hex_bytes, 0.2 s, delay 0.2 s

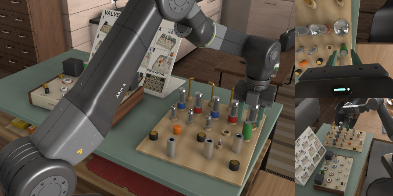R 315 528 793, 0 100 0, 89 0 -45, 44. Base. Camera 610, 0 49 87, 100 -1 0

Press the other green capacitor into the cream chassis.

7FD7FE8628008008009A5800800800
